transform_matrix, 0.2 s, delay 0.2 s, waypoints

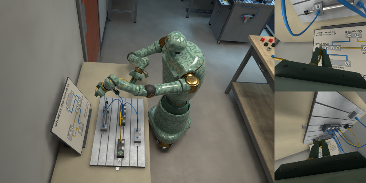R 497 48 140, 58 46 -67, -33 89 33, 12. L 764 159 242, 41 -37 -83, 64 77 -2, 12. Base. Camera 858 1111 1324, -25 -63 -74, -95 29 8
right matrix: -0.742 -0.329 0.584 0.497 -0.030 0.886 0.462 0.048 -0.670 0.325 -0.667 0.140; gripper: 0.012
left matrix: -0.649 0.640 0.412 0.764 0.526 0.768 -0.365 0.159 -0.550 -0.021 -0.835 0.242; gripper: 0.012
base: 0.000 0.000 0.000

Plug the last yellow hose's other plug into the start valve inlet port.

right matrix: -0.741 -0.329 0.585 0.497 -0.029 0.886 0.462 0.048 -0.670 0.326 -0.667 0.140; gripper: 0.000
left matrix: -0.648 0.643 0.408 0.764 0.531 0.765 -0.363 0.159 -0.546 -0.018 -0.838 0.243; gripper: 0.000
base: -0.006 0.116 0.006
